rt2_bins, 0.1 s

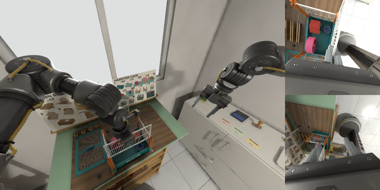R 461 -324 1248, 0 31 -95, -70 -68 -22, 70. L 385 42 1143, 10 -21 -97, -91 -41 0, 4. Base. Camera 136 -4 1620, 78 -4 -63, -5 -100 0

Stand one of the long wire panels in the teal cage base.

0 128 128 128 128 128 128 93 128 128 126 128 128 128 255 128 128 128
